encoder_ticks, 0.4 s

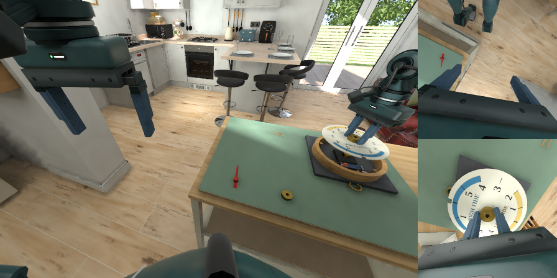R joints 100 61 -91 75 -87 99 -92, 509 -433 116, 0 0 -100, 96 29 0, 31. L joints 112 45 -66 118 -55 115 -96, 307 174 270, 0 0 -100, 0 100 0, 110. Torso joints 361. Base. Camera 115 5 410, 77 4 -63, 6 -100 0
3190,2737,1011,2904,1058,3172,1001,31,3322,2566,1294,3386,1422,3357,951,110,361,0,0,2048

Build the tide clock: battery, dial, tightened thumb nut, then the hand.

3175,2755,1009,2907,1051,3157,981,0,3322,2566,1294,3386,1422,3357,952,110,361,0,0,2048
